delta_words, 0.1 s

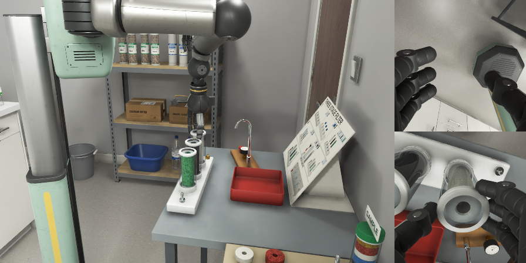R 4 406 1102, -1 100 5, -16 -5 99, 49, tips 0 -31 144, 23 24 145, 0 35 147, -23 29 146. L -29 175 1712, 1 100 -1, 35 -1 -94, 52, tips 0 36 145, 23 -33 147, 0 -34 146, -23 -34 146. Base. Camera 1429, 0 34 94, 100 0 0

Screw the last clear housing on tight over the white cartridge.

R left 2 cw 28 close 15t500525492i500490497m500478495r500488497 L right 0 open 1t500501500i500500500m500500500r500500500 B500500500
